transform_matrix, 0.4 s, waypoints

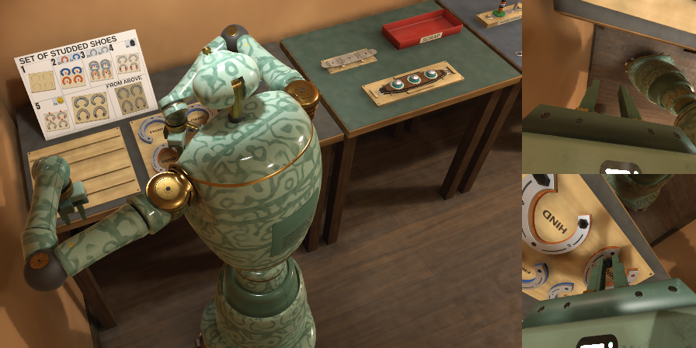R 369 -5 68, 1 0 -100, -65 76 -1, 14. L 343 400 125, 0 0 -100, -38 -93 0, 35. Base. Camera -628 595 1303, 46 -45 -77, -70 -71 -1
right matrix: -0.760 -0.649 0.008 0.369 -0.649 0.760 -0.004 -0.005 -0.003 -0.008 -1.000 0.068; gripper: 0.014
left matrix: 0.925 -0.380 -0.003 0.343 -0.380 -0.925 -0.004 0.400 -0.002 0.005 -1.000 0.125; gripper: 0.035
base: 0.000 0.000 0.000

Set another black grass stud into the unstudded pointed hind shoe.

right matrix: -0.735 -0.678 0.008 0.366 -0.678 0.735 0.005 0.003 -0.009 -0.002 -1.000 0.054; gripper: 0.008
left matrix: 0.925 -0.380 -0.003 0.343 -0.380 -0.925 -0.004 0.400 -0.001 0.005 -1.000 0.126
